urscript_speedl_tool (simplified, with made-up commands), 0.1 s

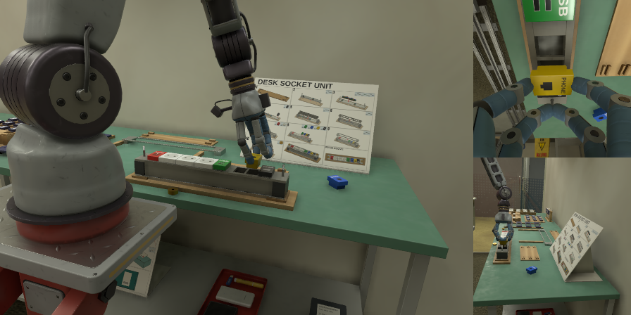R 66 210 704, 31 95 -9, 29 0 96, 42, tips 19 -28 146, 18 30 146, -18 5 146, -18 -5 146. Base. Camera 322, 1 30 95, 100 -4 0

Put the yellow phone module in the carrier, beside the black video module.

speedl(in_tool([0.013, -0.001, 0.040, -0.01, -0.05, 0.00]), a=5)
rq_move(200)
set_thumb([0.000, 0.000, 0.000])
set_index([0.000, 0.000, 0.000])
set_middle([0.000, 0.000, 0.000])
set_ring([0.000, 0.000, 0.000])
set_base([0.000, 0.000, 0.00])
